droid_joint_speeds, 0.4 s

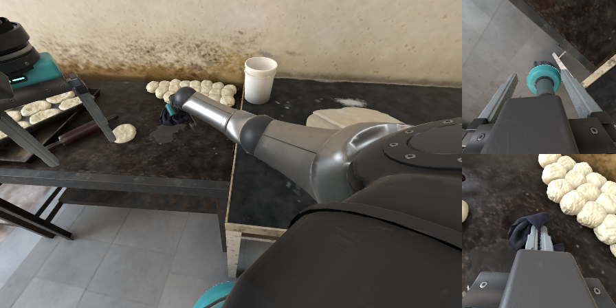R joints 50 21 -37 49 25 -39 18, 688 -245 813, 77 -3 -64, -1 -100 3, 4. L joints 103 22 -88 94 102 -96 72, 401 18 1026, 0 0 -100, 0 -100 0, 80. Torso joints 212. Camera 71 -48 1258, 51 -41 -76, -62 -78 0

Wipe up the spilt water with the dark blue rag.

[0.03, -0.07, 0.03, -0.19, 0.02, 0.12, 0.03, 1.00, 0.00, 0.00, 0.00, 0.00, 0.00, 0.00, 0.00, 0.00, 0.000]
